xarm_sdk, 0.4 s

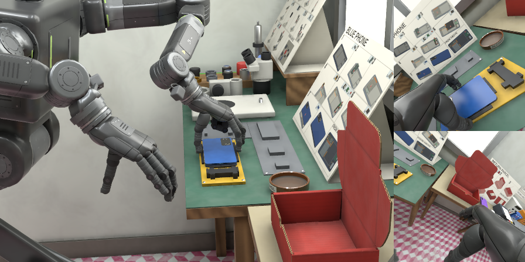R 375 -391 868, 0 0 -100, 100 0 0, 96, tips 15 -12 123, 21 106 124, 4 106 125, -13 107 122, -28 104 102. L 463 35 777, 2 1 -100, -98 -17 -2, 80, tips 16 1 124, 24 -94 125, 7 -94 125, -10 -42 56, -22 -41 51. Base. Camera 649 -1332 1329, -16 92 -35, 99 15 -5
right.set_servo_cartesian([375.3, -391.3, 867.7, 180.0, 0.1, 90.0])
right.set_gripper_position(850)
right.move_thumb(15.0, -12.0, 123.1)
right.move_index(21.1, 105.6, 124.2)
right.move_middle(4.0, 106.3, 125.3)
right.move_ring(-12.5, 106.7, 121.6)
right.move_little(-28.1, 104.4, 102.2)
left.set_servo_cartesian([463.0, 35.1, 776.5, -178.8, 0.1, -80.0])
left.set_gripper_position(707)
left.move_thumb(15.7, 0.9, 124.0)
left.move_index(24.1, -94.1, 125.3)
left.move_middle(6.7, -93.8, 125.4)
left.move_ring(-9.8, -42.2, 56.2)
left.move_little(-21.9, -41.3, 50.7)
base.move(0.0, 0.0, 0.0)

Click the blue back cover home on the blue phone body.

right.set_servo_cartesian([375.4, -391.3, 867.6, 180.0, 0.1, 90.0])
left.set_servo_cartesian([463.4, 35.2, 782.1, -178.8, 0.1, -80.0])
left.set_gripper_position(712)
left.move_thumb(14.7, 0.6, 124.0)
left.move_index(24.1, -94.0, 125.4)
left.move_middle(6.6, -94.1, 125.4)
left.move_ring(-9.8, -40.4, 61.9)
left.move_little(-21.4, -39.5, 58.6)
base.move(0.1, -0.2, 0.0)
